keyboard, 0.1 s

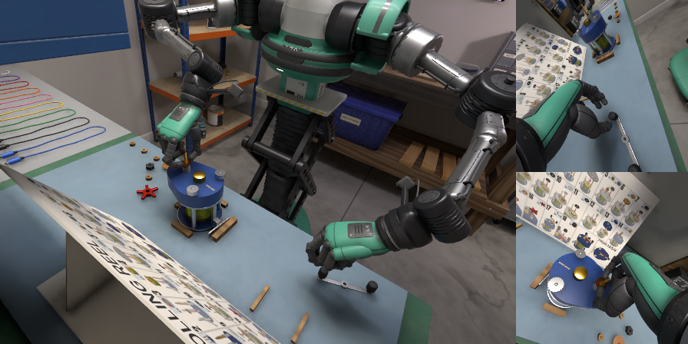R -124 375 493, 9 99 -6, -57 0 -82, 9, tips 18 30 106, 18 63 108, 6 44 69, -10 41 62, -21 39 56. L 201 442 310, -3 100 1, 97 3 -24, 31, tips 15 -24 124, 24 -70 126, 6 -70 125, -10 -40 66, -22 -39 59. Base. Camera 525, 8 60 79, 99 -12 0

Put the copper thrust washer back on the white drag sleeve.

R> f1 x2
